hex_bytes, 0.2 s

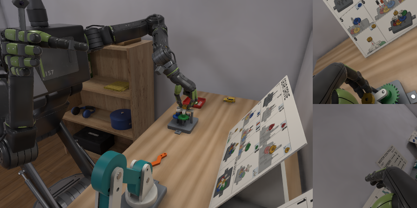R -159 63 367, 96 2 -28, -26 -23 -94, 96, tips 15 -12 123, 21 106 124, 4 106 125, -13 107 122, -28 104 102. L 116 395 818, 0 100 0, -96 0 29, 16, tips 16 -31 124, 23 -63 125, 5 -63 125, -10 -42 56, -22 -42 51. Base. Camera 491, 0 43 90, 100 1 0

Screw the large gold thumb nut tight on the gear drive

8027FB8028008008000008008008008008008008008008008008008008008008007F88078007F47F7C0AFBD8007F27F37FF8128018008008008008008008008008008017FF7FD
